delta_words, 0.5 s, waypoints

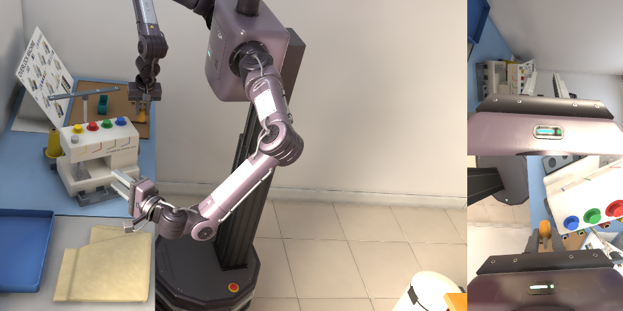R -148 1004 1478, -5 98 17, -96 0 -27, 23. L -150 903 991, -78 0 63, 0 -100 1, 32. Base. Camera 1282, 11 61 79, 98 -18 0

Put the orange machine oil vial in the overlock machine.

R left 3 down 50 near 93 ccw 5 close 2 L down 1 B500500500
